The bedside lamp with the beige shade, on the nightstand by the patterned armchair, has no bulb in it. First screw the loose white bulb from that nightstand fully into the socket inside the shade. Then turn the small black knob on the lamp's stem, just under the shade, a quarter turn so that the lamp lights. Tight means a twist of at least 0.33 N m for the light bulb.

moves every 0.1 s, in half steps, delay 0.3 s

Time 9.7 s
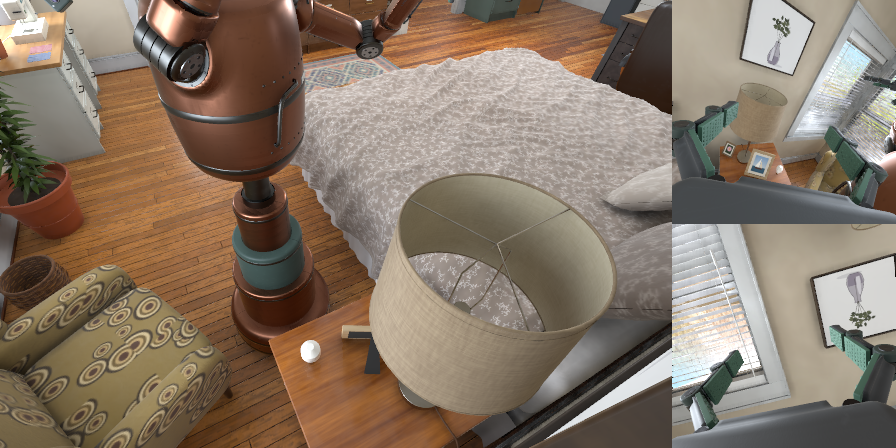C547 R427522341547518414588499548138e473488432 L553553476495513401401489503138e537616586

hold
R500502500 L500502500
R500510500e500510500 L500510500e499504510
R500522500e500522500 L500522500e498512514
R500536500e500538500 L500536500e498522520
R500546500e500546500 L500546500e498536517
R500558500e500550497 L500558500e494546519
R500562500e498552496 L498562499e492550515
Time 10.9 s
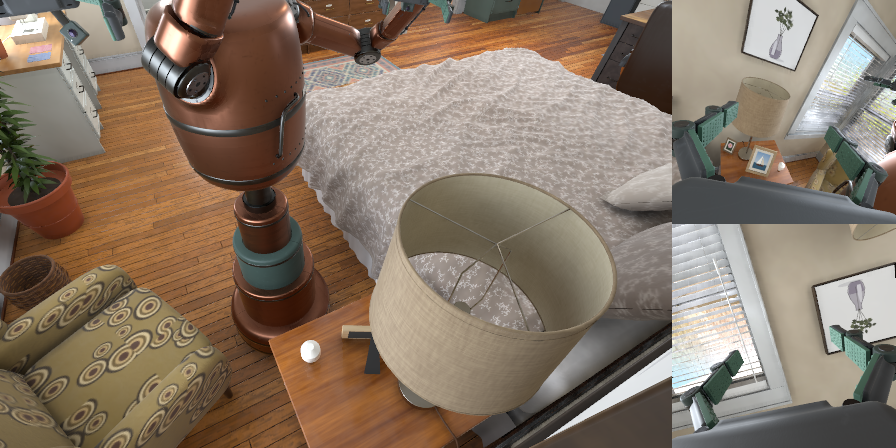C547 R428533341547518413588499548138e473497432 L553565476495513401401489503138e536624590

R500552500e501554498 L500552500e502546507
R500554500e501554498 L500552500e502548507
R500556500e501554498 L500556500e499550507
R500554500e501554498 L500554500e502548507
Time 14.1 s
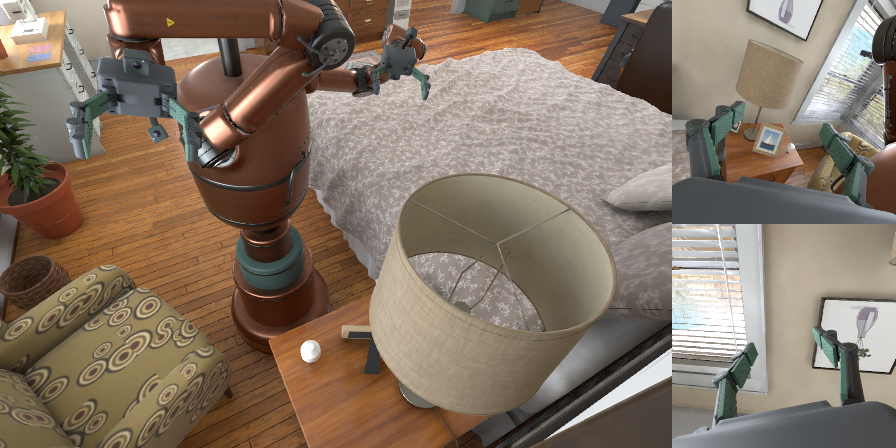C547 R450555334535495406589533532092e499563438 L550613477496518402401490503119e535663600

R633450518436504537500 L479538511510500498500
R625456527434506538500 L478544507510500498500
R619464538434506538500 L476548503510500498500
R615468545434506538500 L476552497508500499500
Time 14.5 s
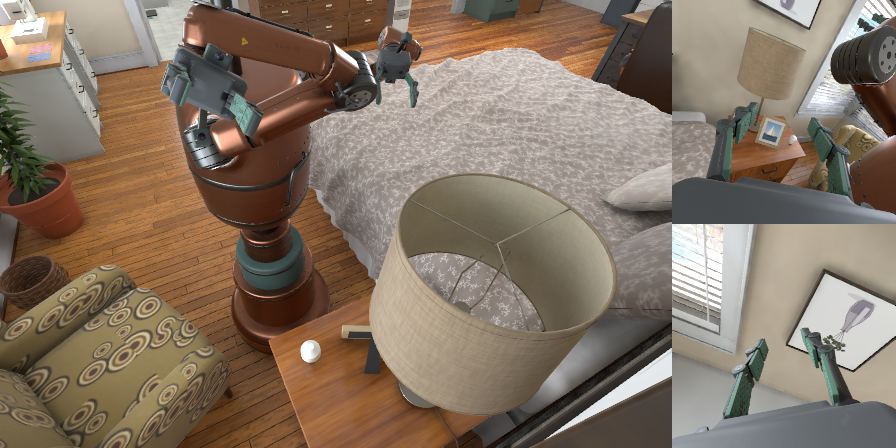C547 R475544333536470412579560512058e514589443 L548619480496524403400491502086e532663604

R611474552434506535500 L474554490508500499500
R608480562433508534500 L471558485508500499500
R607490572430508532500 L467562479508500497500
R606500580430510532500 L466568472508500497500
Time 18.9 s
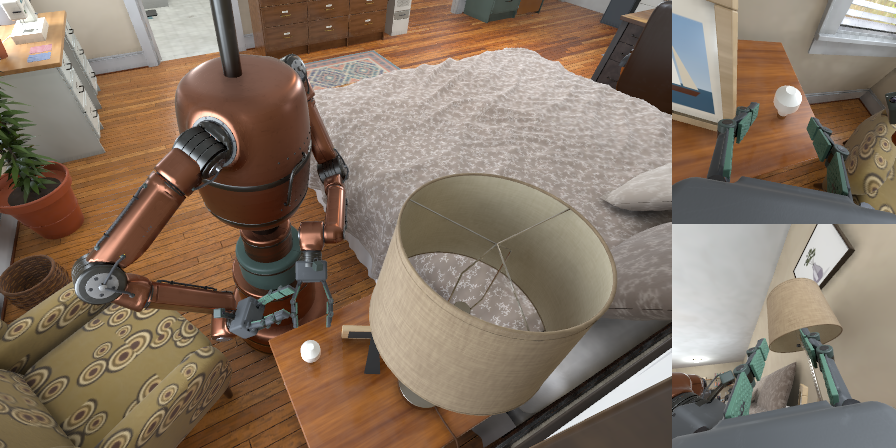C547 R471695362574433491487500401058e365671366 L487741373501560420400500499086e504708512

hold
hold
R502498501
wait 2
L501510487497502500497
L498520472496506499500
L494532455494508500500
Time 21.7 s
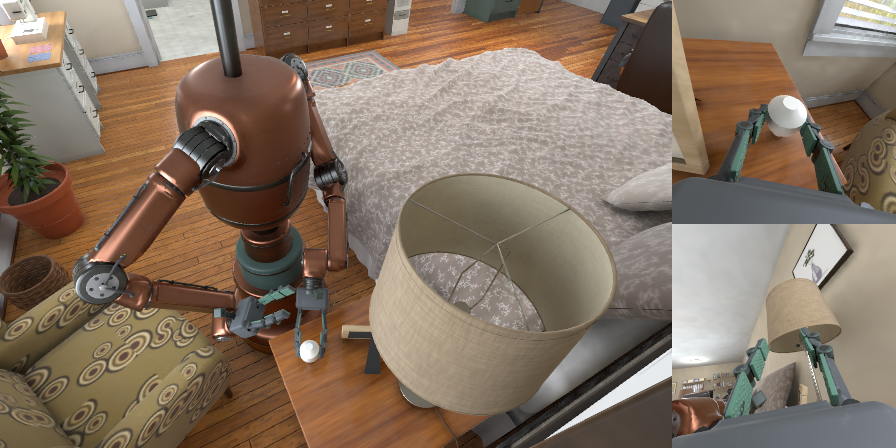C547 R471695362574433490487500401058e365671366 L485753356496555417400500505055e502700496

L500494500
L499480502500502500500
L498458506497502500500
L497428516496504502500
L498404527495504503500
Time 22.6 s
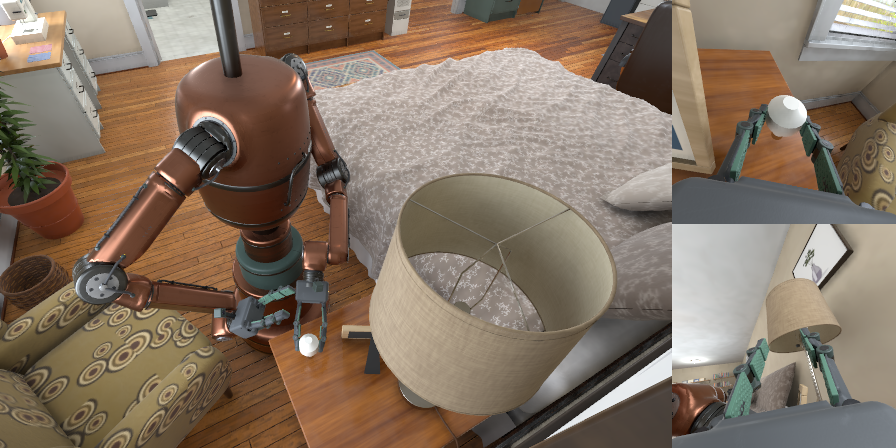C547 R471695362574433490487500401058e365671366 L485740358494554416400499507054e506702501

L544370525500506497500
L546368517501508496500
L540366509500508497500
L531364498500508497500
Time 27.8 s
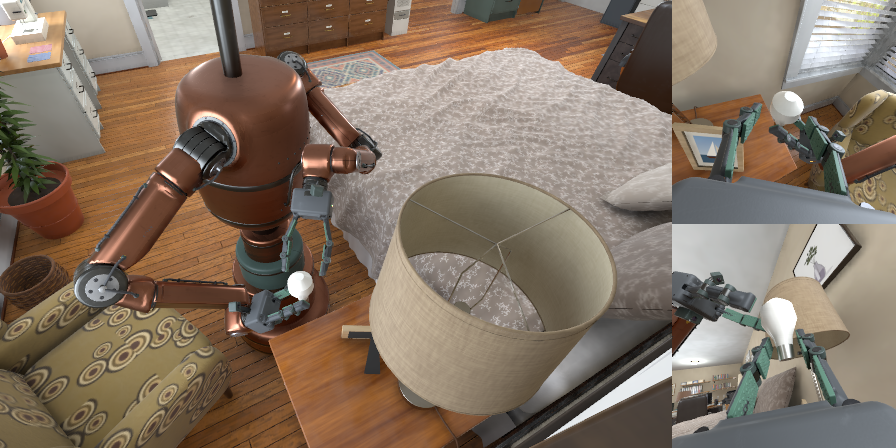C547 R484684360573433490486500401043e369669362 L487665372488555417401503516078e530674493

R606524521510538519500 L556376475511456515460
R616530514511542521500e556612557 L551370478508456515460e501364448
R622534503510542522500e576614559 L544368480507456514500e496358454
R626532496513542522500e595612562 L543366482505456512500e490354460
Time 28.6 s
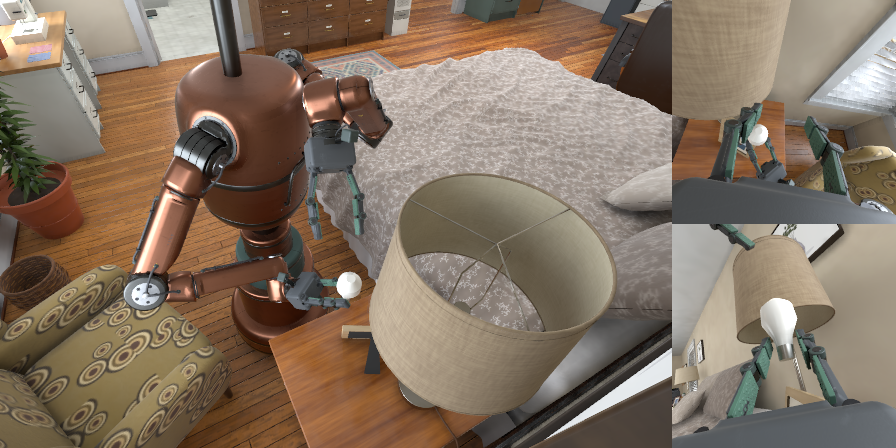C547 R514691365572447456450503414043e382697377 L506627366513566426405487472073e531636477

R602458499511540518500 L553374485499454513500
R584446504508534515500 L561388485497452513500
R561446506506528511500 L574404482495452512500e439380497
R536460508505518507500 L590430483492454509500
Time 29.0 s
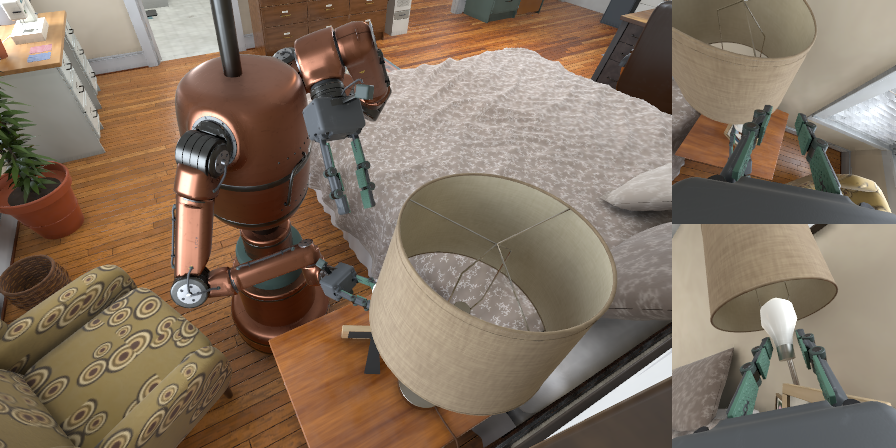C547 R534692363563458435429503429043e405713388 L514605364526568432416481449039e526611472

R517476505 L604456482492458506500
L601484485492468503500
L584504486493478502500
L559512490494486500500
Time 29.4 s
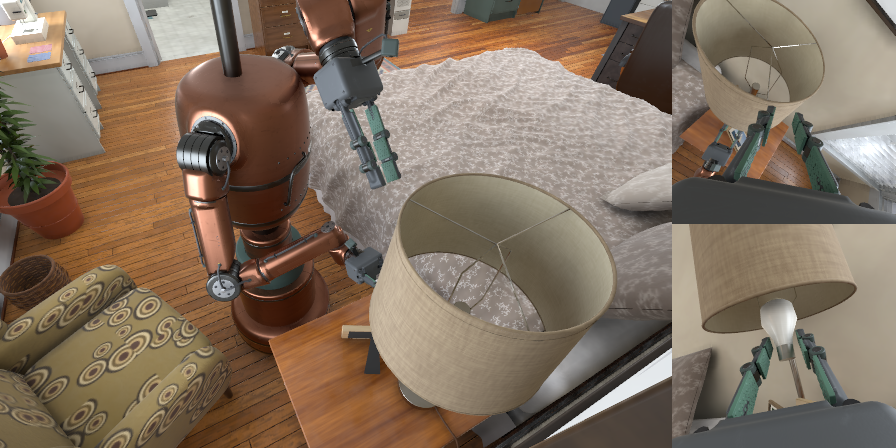C547 R546683364553465423418500443043e424718396 L525588361538570440435474428033e516590471

hold
hold
L502500501
hold
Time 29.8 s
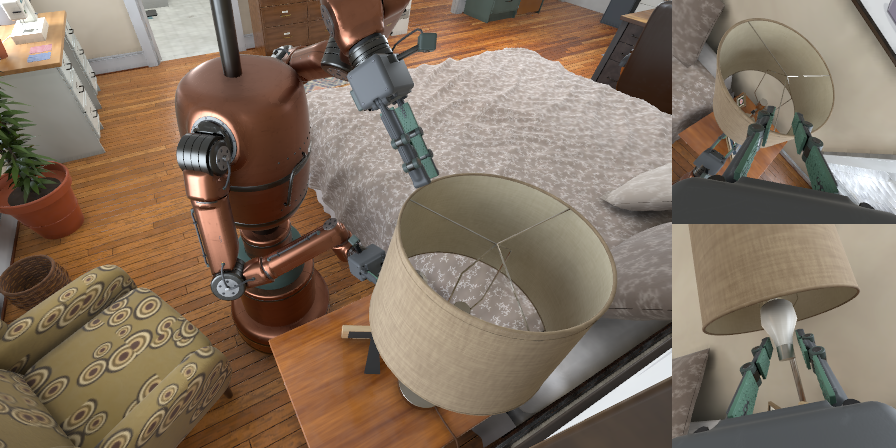C547 R547682364552466422417500444043e426719397 L540587358545570444448470420033e511585471

hold
hold
R505486491495500496500
R510470480489500491500
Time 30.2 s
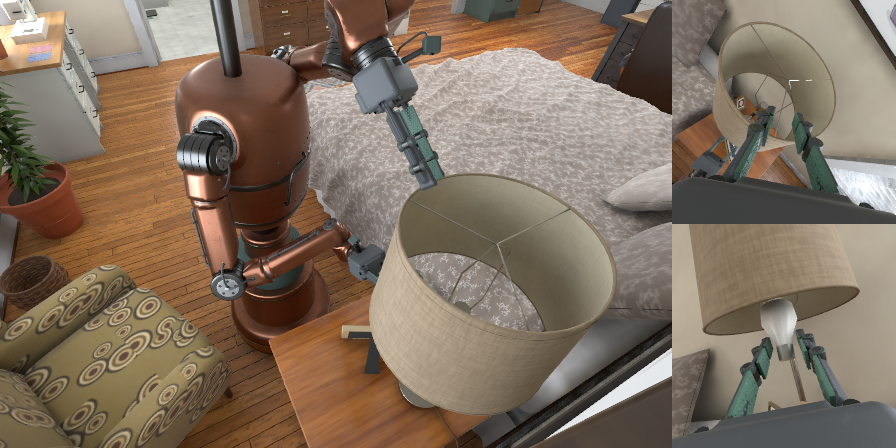C547 R547682364552466422417500444043e426719397 L541587358546569444449469420033e512585471

R518452468481498486500
R522446466476496482500
R524442470470496479500
R524442476469496478500
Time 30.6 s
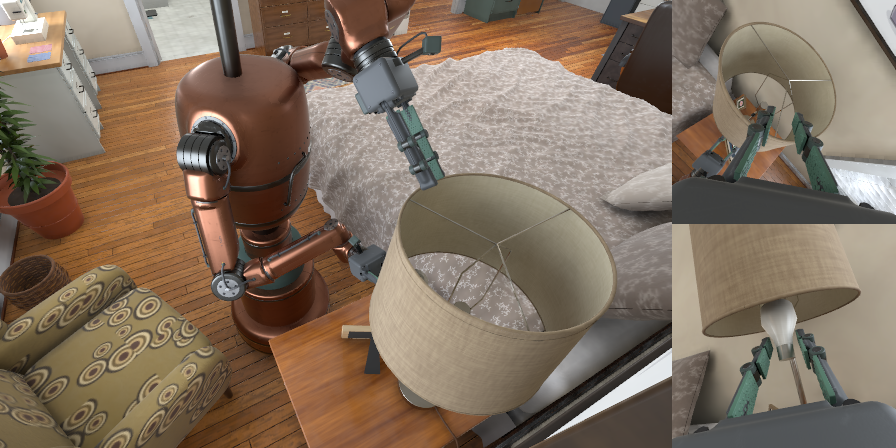C547 R548680363552463423417501444043e427718396 L541587358546569444449469420033e512586471

R524444481469498478500e544474459
R524444484469500478500e550472461
R526444486470502476500
R526440483472502478500
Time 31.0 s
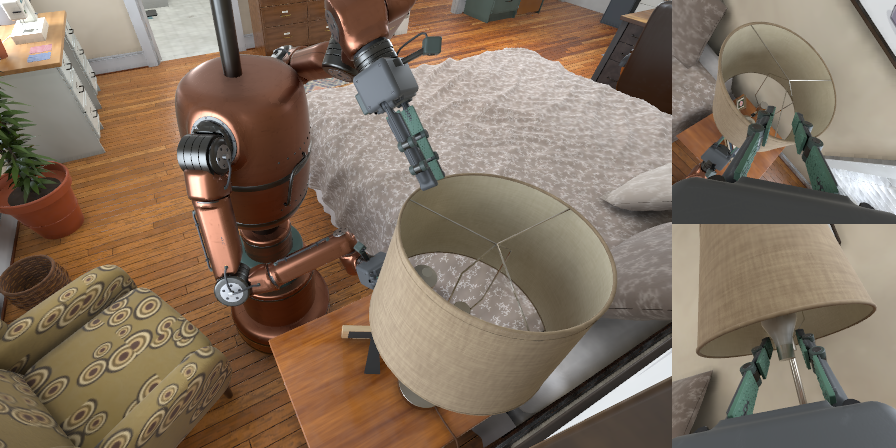C547 R552671357548446431418501442043e431715389 L541587358546569444449469420033e512586471

R528438480473502479500
R529436473476502482500
R530438463484498488500
R531444453493492496500
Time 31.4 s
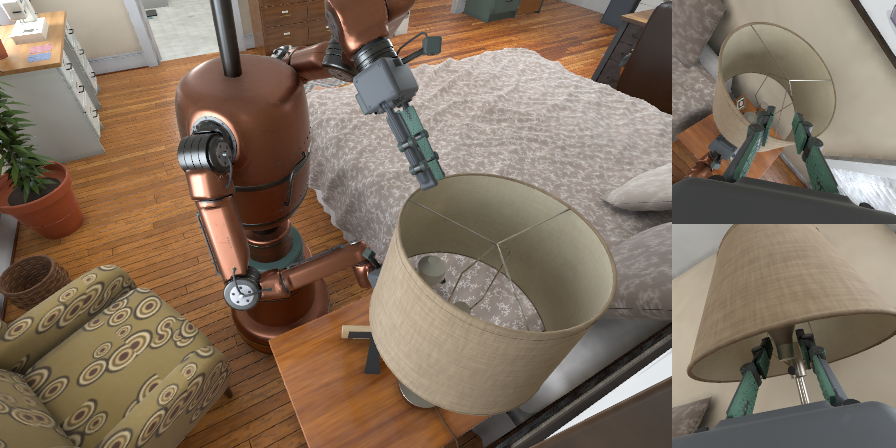C547 R556661354538427443418502442043e443709382 L541587358546569444449469420033e512586471

R531454447503486505500e503466454
R526466446509480514500
R520480453512480516500
R513488464512480516500
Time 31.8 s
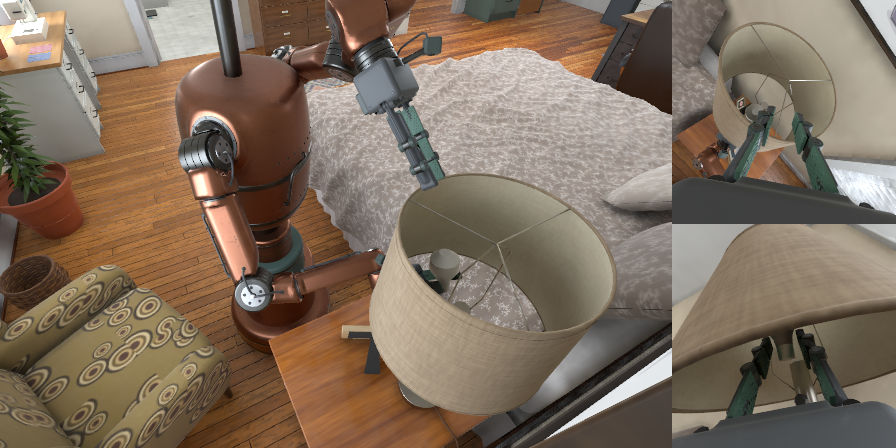C547 R561652348533420451419502442043e449705378 L541587358546569444449469420033e512586471

R508494475512484513500
R506496481511486512500
R506498484509488511500
R506500484509490511500
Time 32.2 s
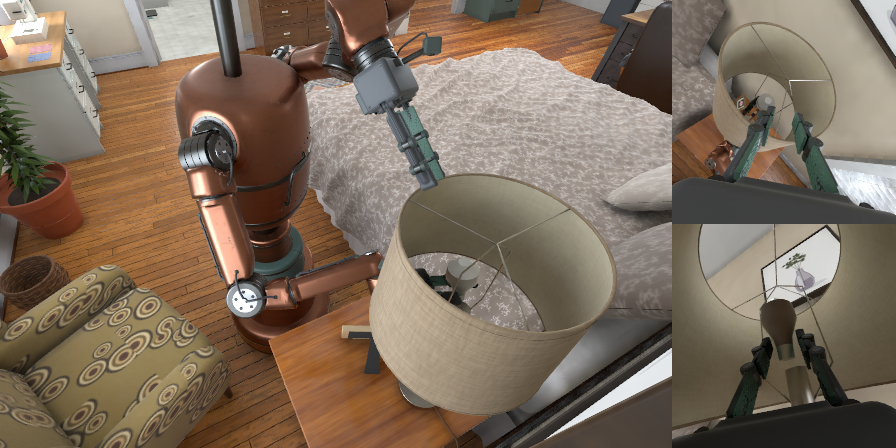C547 R565647340544425450426500433043e446700371 L541587358546569444449469420033e512586471

R506500484509490511500
R505500488508490509500
R502498491505492507500
hold
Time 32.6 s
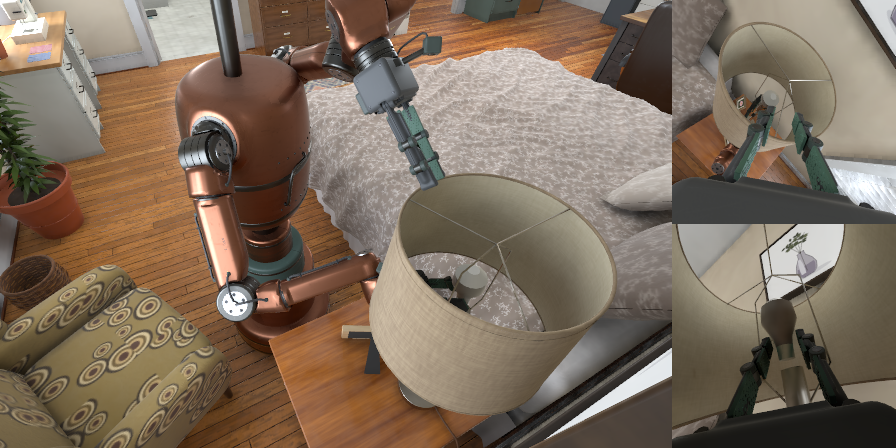C547 R566647336554432450431500427043e441698367 L541587358546569444449469420033e512586471

hold
hold
hold
R499500502
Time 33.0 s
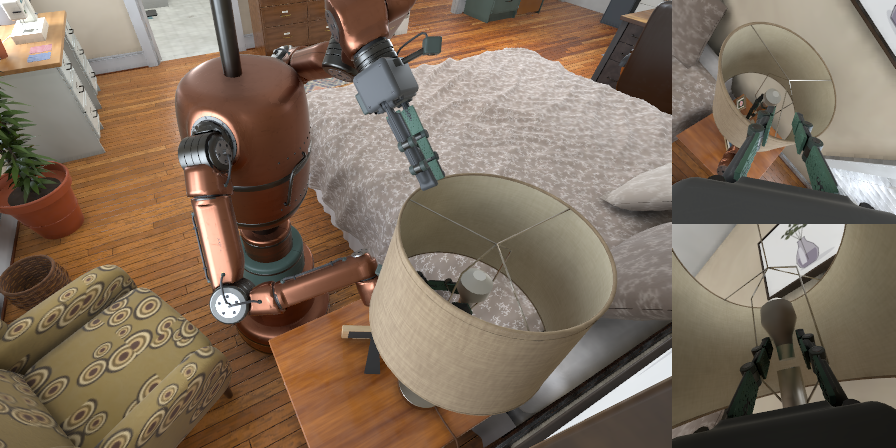C547 R567647335558436450434499424043e439697365 L541587358546569444449469420033e512586471

R499504502
R500508503500498500500
R502508501
R502508501
R500508500
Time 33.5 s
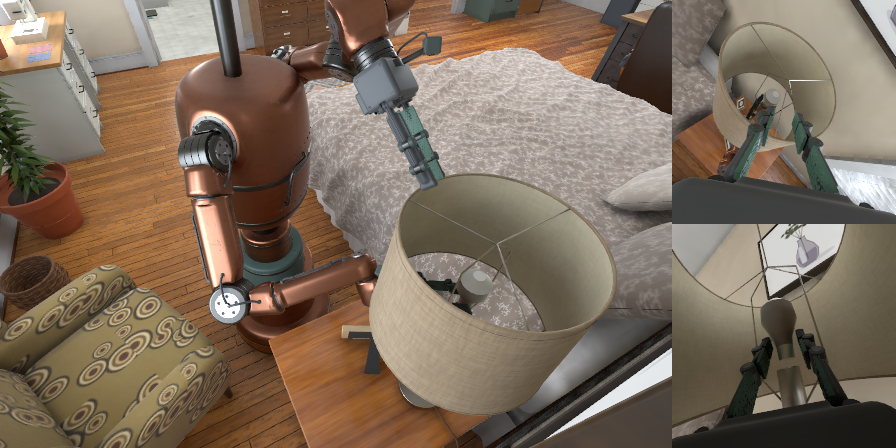C547 R567647335558436450435499424043e439697365 L541587358546569444449469420033e512586471

R499508502
R499508502
R500498500
hold
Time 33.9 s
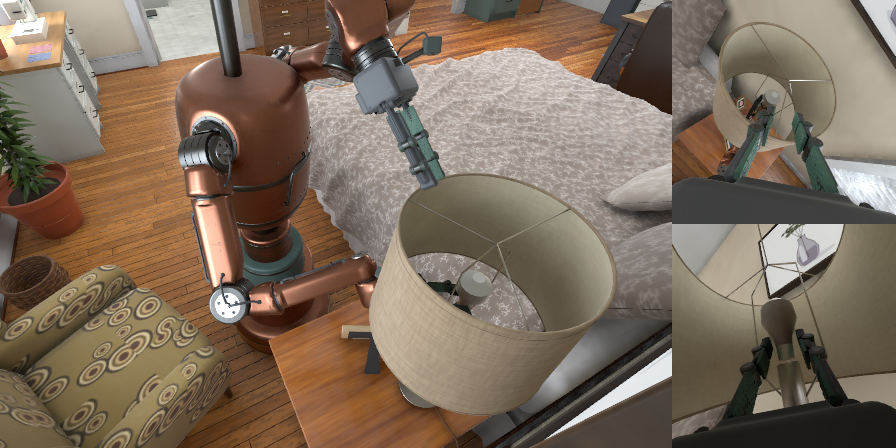C547 R567649335559436451435499424043e439697366 L541587358546569444449469420033e512586471

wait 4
R500500500500508500500
R499500502500518500500
R499502502500530500500
R500502500500540500500
R500502500500544500500
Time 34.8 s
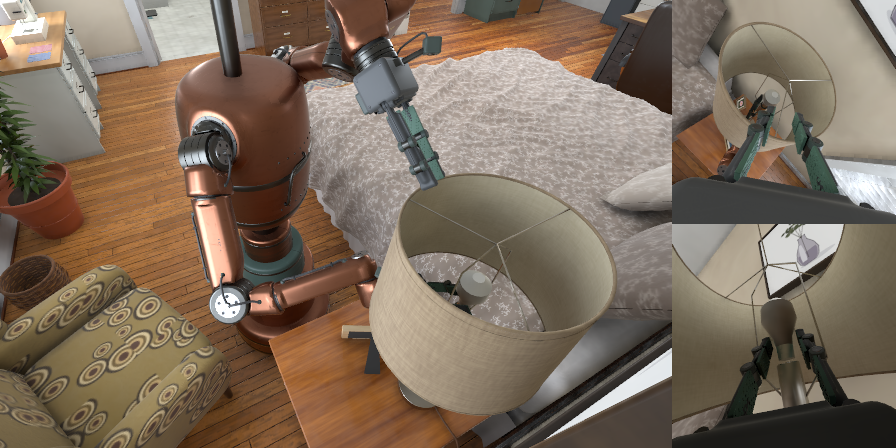C547 R567649335558436450435499424043e439698366 L541587358546569444449469420033e512586471

R500502500500546500500
R500502500502546501500
R498502499502546501500e573504548
R498502499502546501500
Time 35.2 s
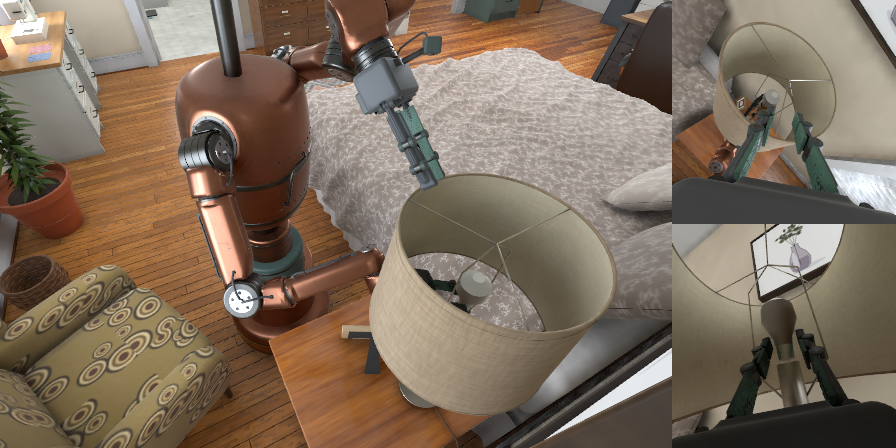C547 R567649335547436440421499439043e447701373 L541587358546569444449469420033e512586471

R498502499502546501500
R500502500502548501500
R500502500502546501500
R500502500502544501500
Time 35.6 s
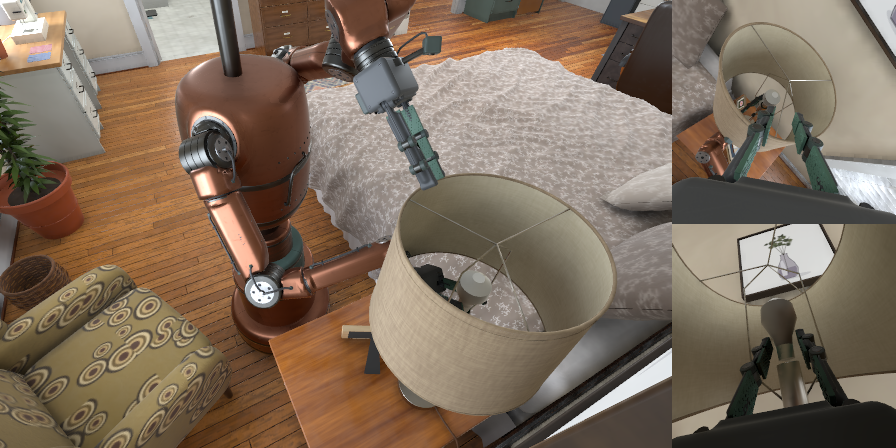C547 R567649335530436429408499462043e458703381 L541587358546569444449469420033e512586471

R498500499503536500500
R498498499503526500500
R498494499
R498492499
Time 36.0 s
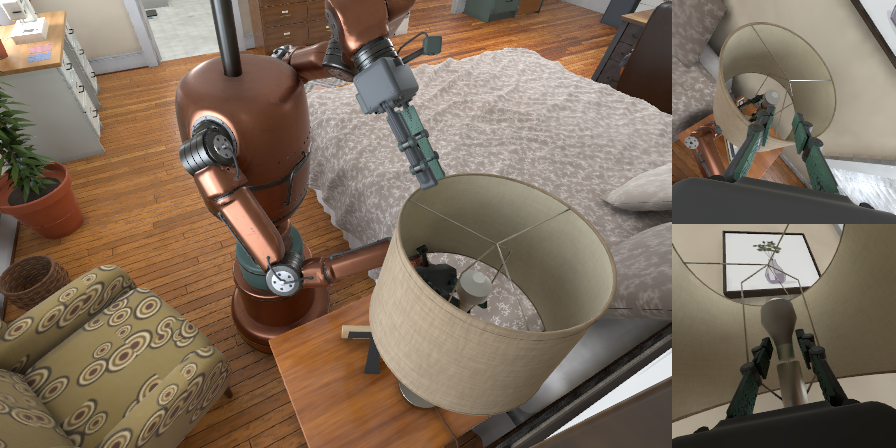C547 R567649335510435424401499488043e471700389 L541587358546569444449469420033e512586471

R497492500500500500500
hold
hold
hold
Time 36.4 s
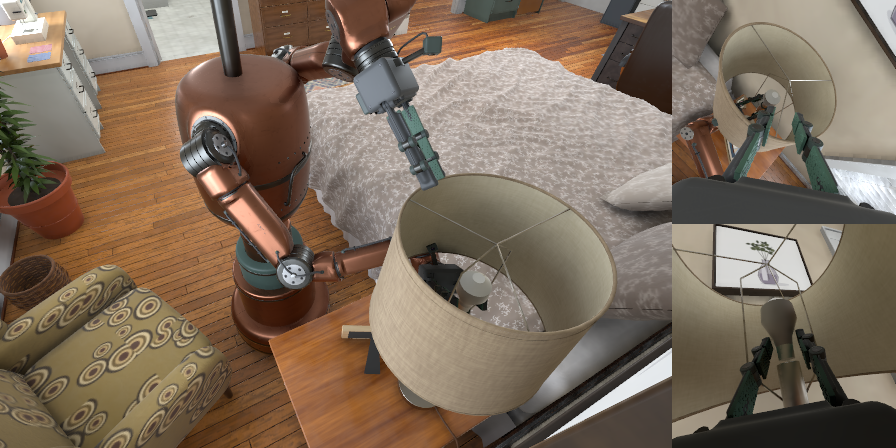C547 R567649335501436423400499499043e477698392 L541587358546569444449469420033e512586471

R497496500498498499510 L501510496
R496500502498498499508 L505524488500502500500
R496502502498494499500e486504488 L510540482
R497506500500486500506 L513546476500504500500
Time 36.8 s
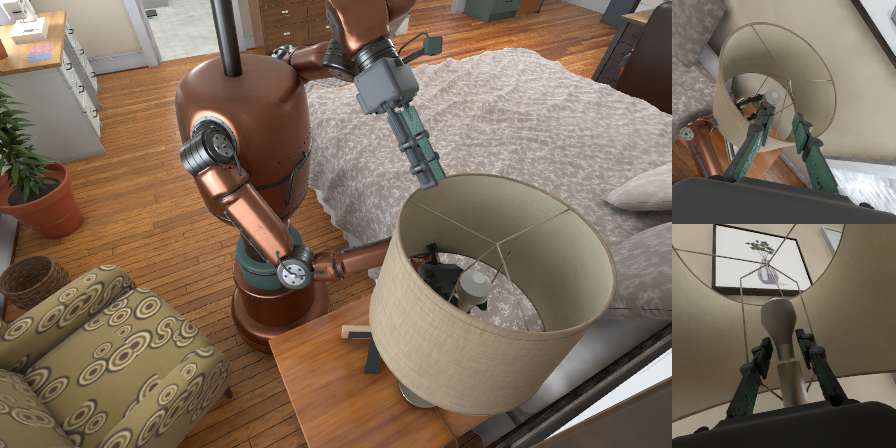C547 R567649335501436423400499499043e477698392 L542587358546569444449469420033e512586471

R500508500500466500500 L513546476
R498508499500444500500 L508542478
R496504499498422499500e367528424 L506536481
R496500499498410499500 L503530484500500500467
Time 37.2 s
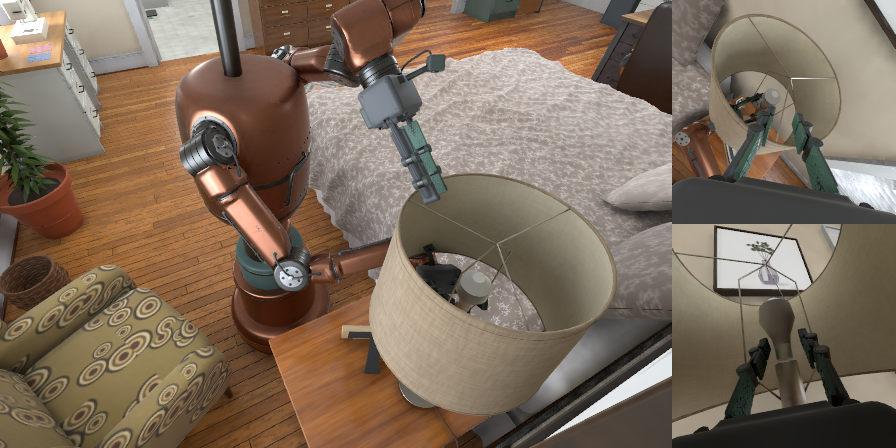C547 R567650335507436423400500492054e473700390 L544595354545569444448469421033e512589469

R499496502498408499500 L504520490
R499492504499416502500
R500490506499438502497
R499490504499460502500
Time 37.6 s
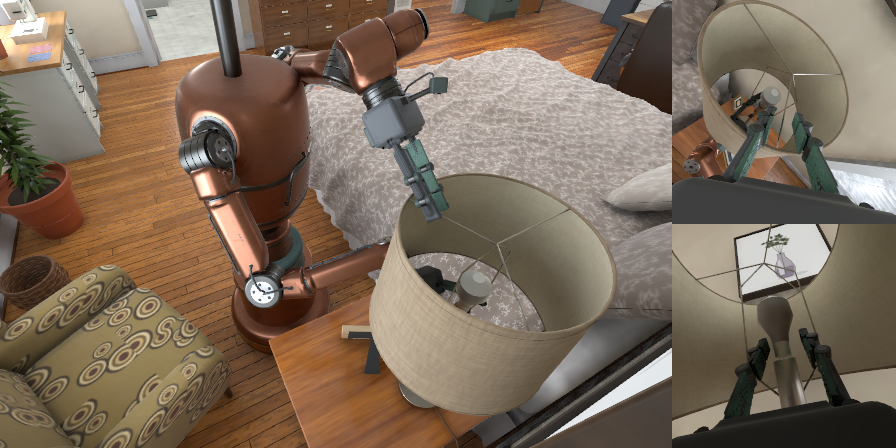C547 R566650334535436432412501453054e457703381 L545600352545569444447469421031e512592468

hold
hold
R502498501 L500500500
hold
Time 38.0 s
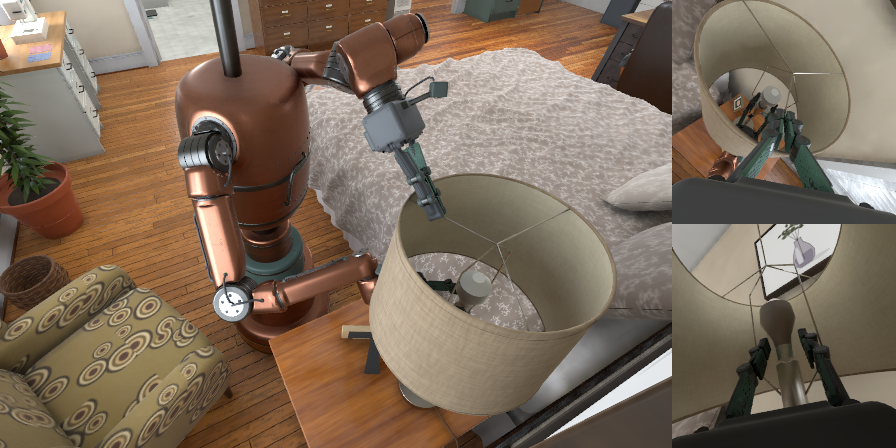C547 R566649335557436448433500426051e440699368 L545601351545569444447469421004e512592468

hold
R500500500
hold
hold
hold
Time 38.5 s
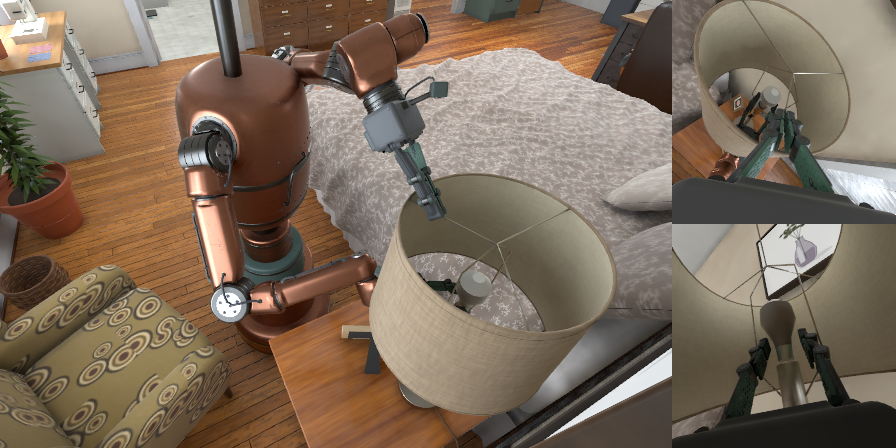C547 R566649335557436449434500425051e439699367 L545601351545569444447469421003e512592468

R500498500500500500476
R502498501
R502498501500504500500
R500500503500512500500e516504509
R500500503500536500500
R502500501500558500500
R502500501500582500500
R501500498501592498500
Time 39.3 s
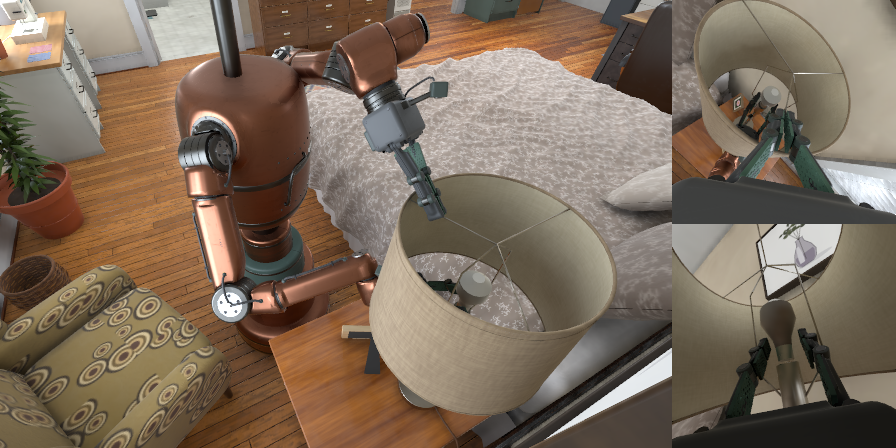C547 R567649335556436448432500427051e440699368 L545601351545569444447469421003e512592468

R501500498503592500500e652488594
R500500500503582500500
R498500499503558500500
R497500500503534500510
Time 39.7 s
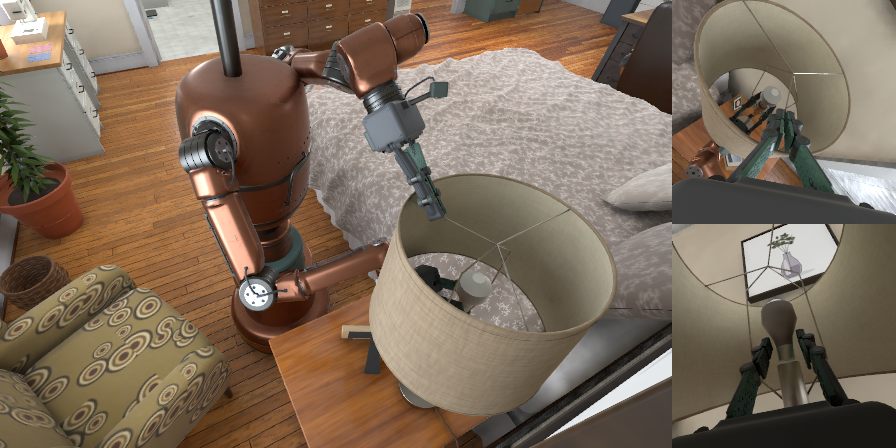C547 R567649335532435431409500458044e457703380 L545601351545569443447470421003e512592468

R496500499503514500508
R497502497501502498500
R500502500500492500500
R500504500500484500500
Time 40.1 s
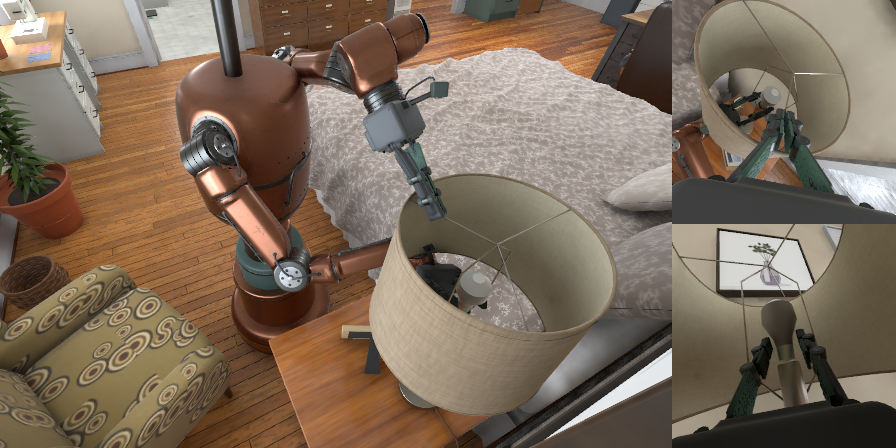C547 R567649336502436424400500497049e476698391 L545601351545569443447469421003e512592468

R500506500500466500500
R498508499500444500500e404528448
R497506497500422500500e367524421
R496502499499410502500 L500500500500500500500
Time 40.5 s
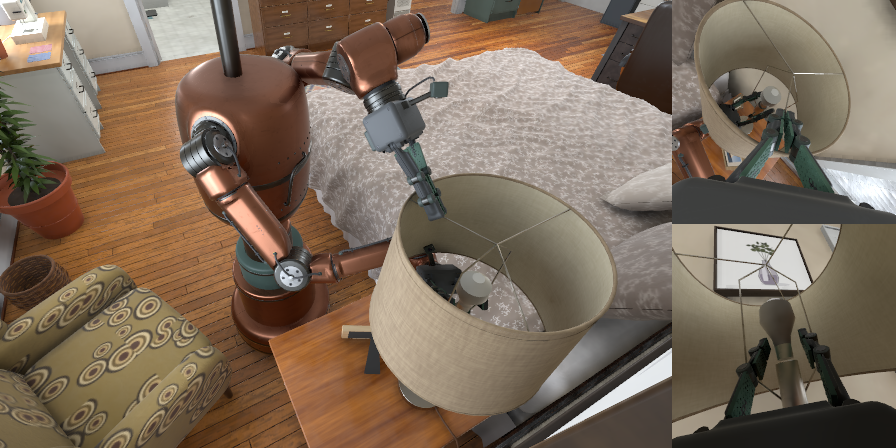C547 R567649335504436423400500495052e475699391 L545601351545569443447469421003e512592468

R497496503499408502500
R499492504497416500500
R502490504500436500500
R502492501499460502476
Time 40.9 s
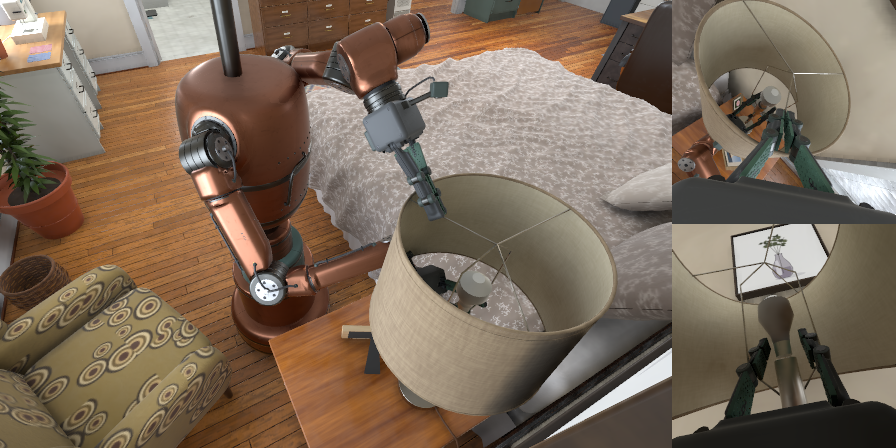C547 R567650335532436430409501459052e457703380 L545601351545569443447469421003e512592468

hold
R500498500497496500500
R497498500498506499500
R497498500500516500500e521506513
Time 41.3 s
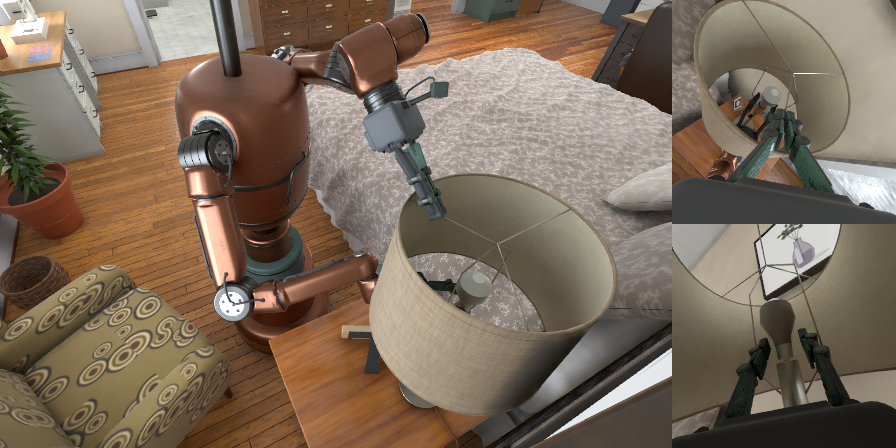C547 R567649335557436448433501426050e440699368 L545601351545569443447469421003e512592468

R499498502500538500500
R500498500500560500500
R500498500498582499500
R500498500500592500500e647510597
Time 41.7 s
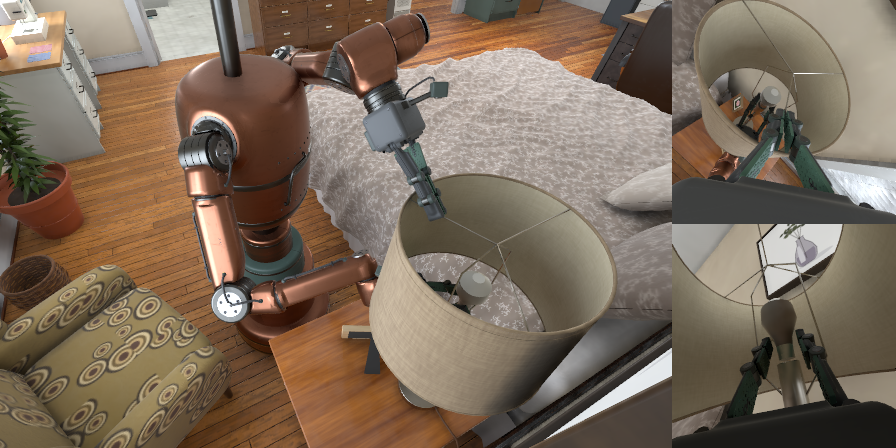C547 R567649335556436447431500427043e441699369 L545601351545569443447469421003e512592468

R500498500500592500500
R499498502503582500500
R499498502503558500500
R497498503503532500510
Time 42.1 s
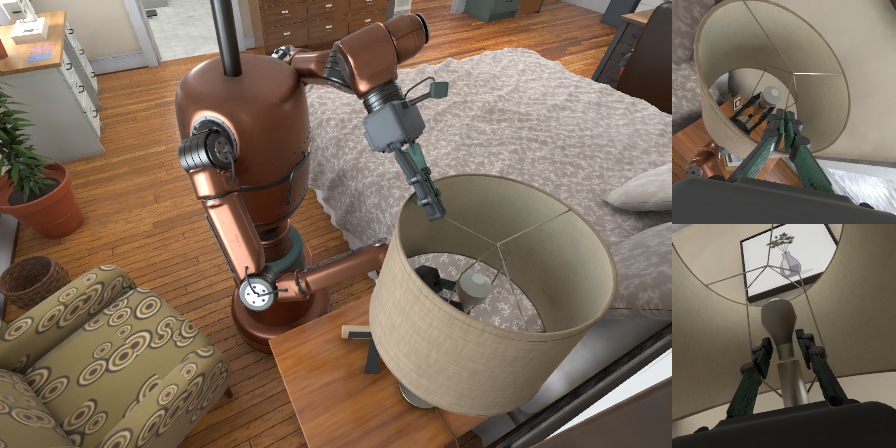C547 R567649335531435431409500459043e457703380 L545601351545569443447470421003e512592468

R496498502500512500509
R496500499500500500500
R498502499500492500500 L497500500
R500506500500484500500
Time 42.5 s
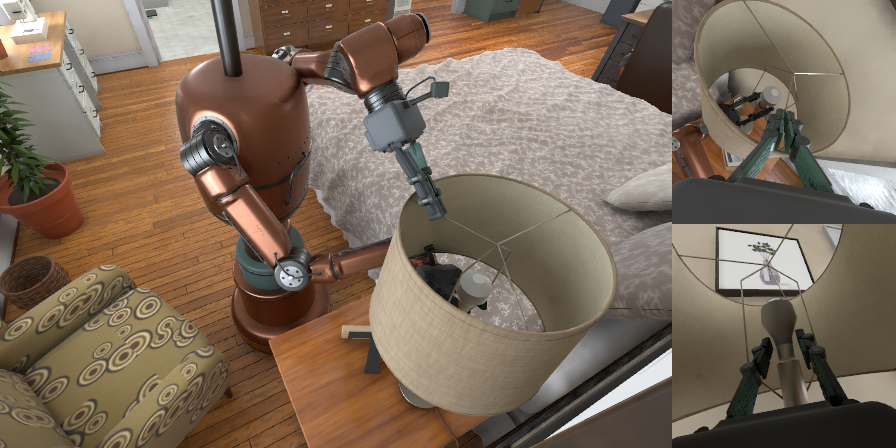C547 R567649335502436423400500498047e477698392 L545601351545569443447469421003e512592468

R500506500500466500500e440522469
R498508499500444500500
R497504497500422500500
R497502500500410500500e349510405
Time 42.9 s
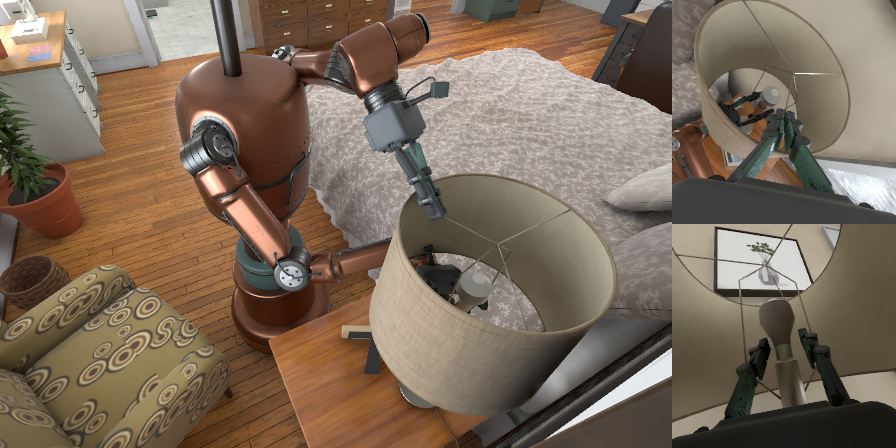C547 R567649335504436424400500495052e475699391 L545601351545569443447469421003e512592468

R499496502500408500500
R499492504499416502500
R500492503499436502500
R500492503499460502500 L500500500
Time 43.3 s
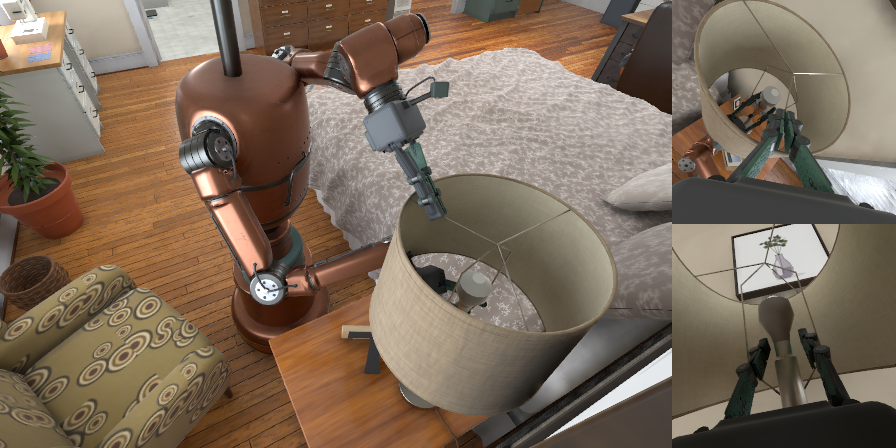C547 R567650335536436432412501452052e450703376 L545601351545569443447469421003e512593468

hold
hold
hold
hold
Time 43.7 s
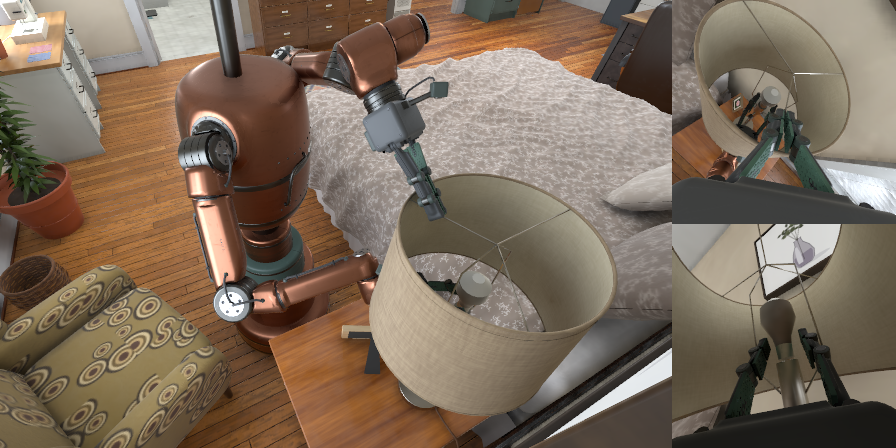C547 R567649335558436449434500425052e439698367 L545601351545569443447469421003e512592468

hold
hold
R500498500
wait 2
R500498500500500500475
R500500500500502500500
R500500500500508500500
R500500500500516500500
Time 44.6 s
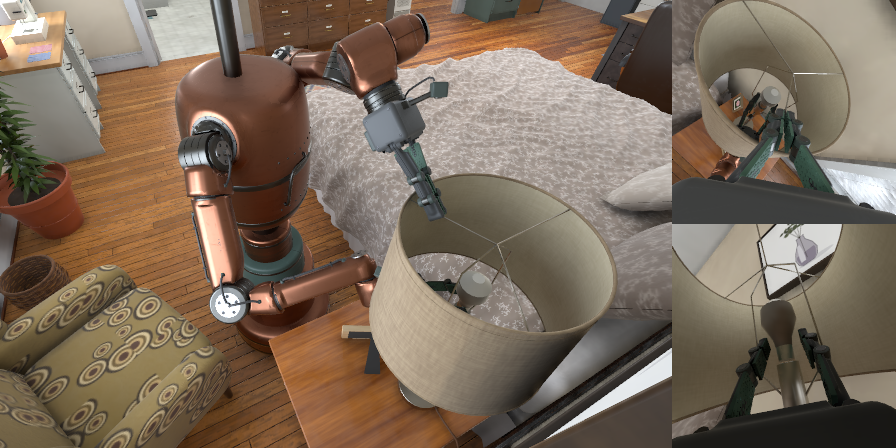C547 R567649335558436450435500424052e438698366 L545601351545569443447469421003e512592468

R500500500500536500500
R500500497500558500500e583526563
R500500497500582500500
R501500498500592500500
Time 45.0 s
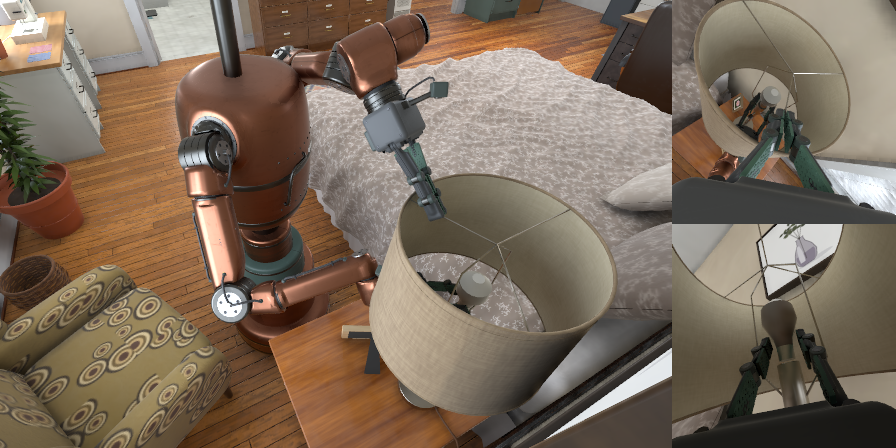C547 R567649335557436448432500427044e440699368 L545601351545569443447469421003e512592468

R501500498500592500500e651488592
R500500500503582500500
R499500502503558500500 L499500502
R497500500503534500510
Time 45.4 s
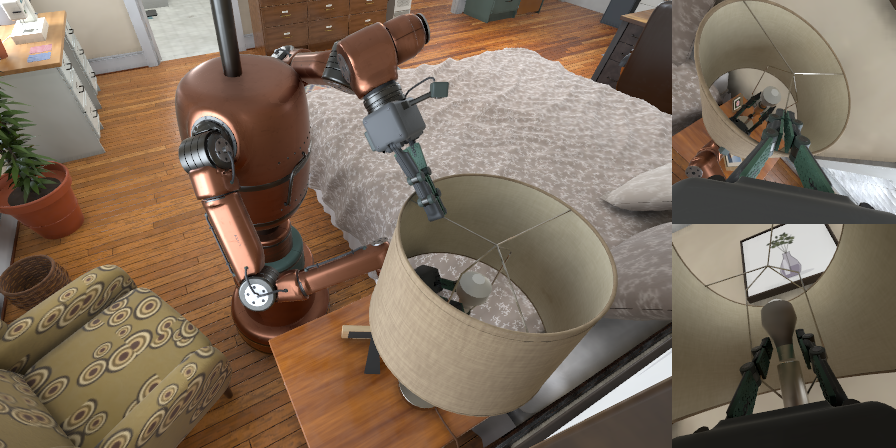C547 R567649335532435431409500459043e457703380 L545601351545569443447470421003e512592468

R497500500503512500508
R496502499
R499502502500492500500 L497500500
R502504501500484500500
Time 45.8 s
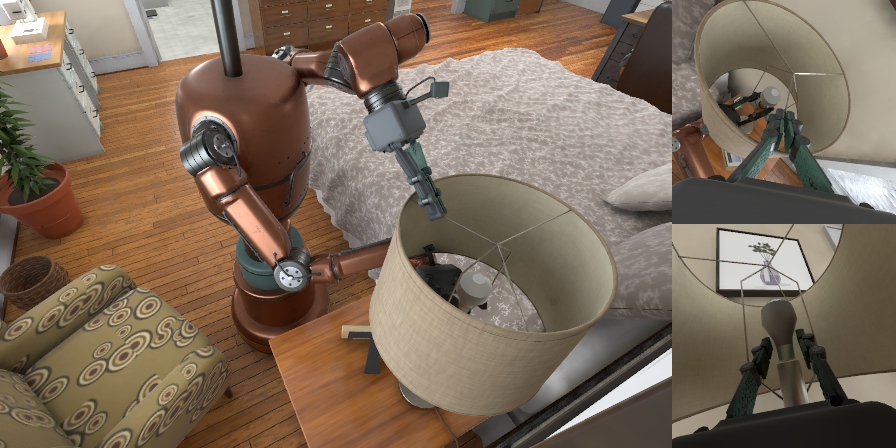C547 R567649335502435424400500498047e477698391 L545601351545569443447469421003e512593468

R500506500500464500500e438522467
R498506499500444500500
R497504497500424500500
R496502499498410499500e351508403
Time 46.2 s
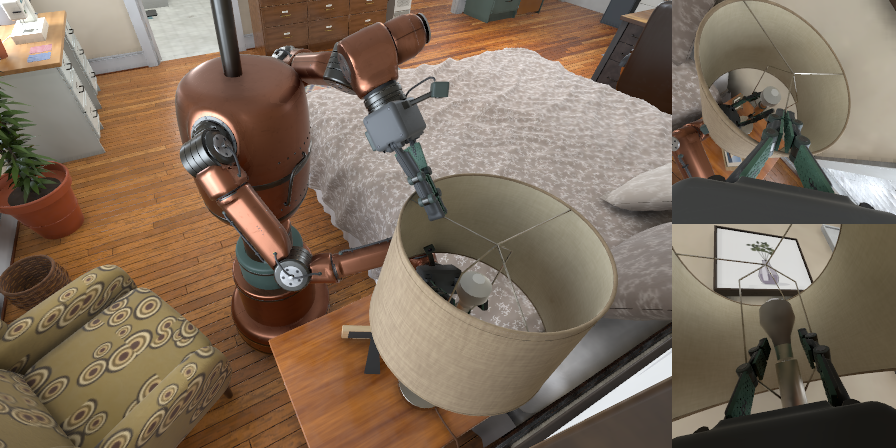C547 R567649335504436423400500495052e475699391 L545601351545569443447469421003e512593468

R497496503498408499500
R497492503497414500500
R499490504499438502500
R500492503499460502476
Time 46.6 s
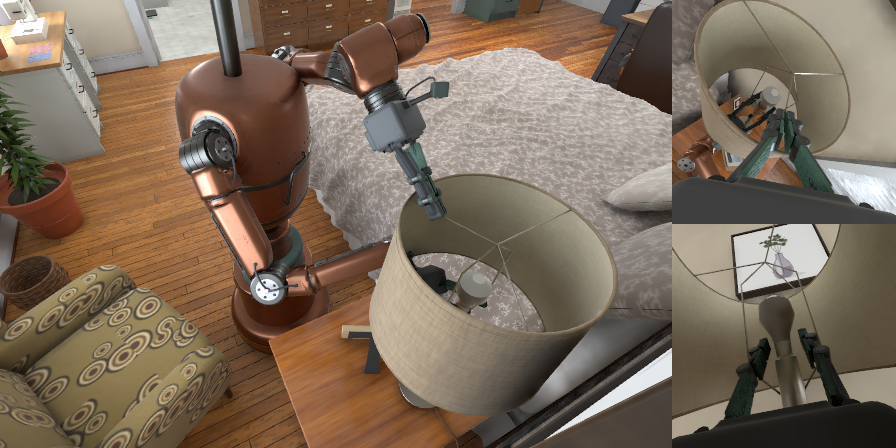C547 R567650335531436430409501459052e457703381 L545601351545569443447469421003e512593468

hold
R502498501499496502500
R500498500499506502500
R500498500500516500500
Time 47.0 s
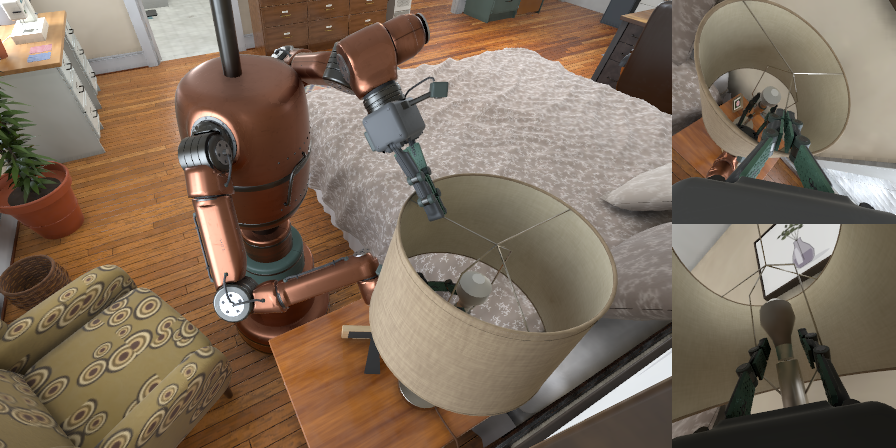C547 R567649335556436448433500426051e440699367 L545601351545569443447469421003e512592468

R500498500500536500500
R500498500498560499500
R501498498500582500500e622524586
R501498498500592500500
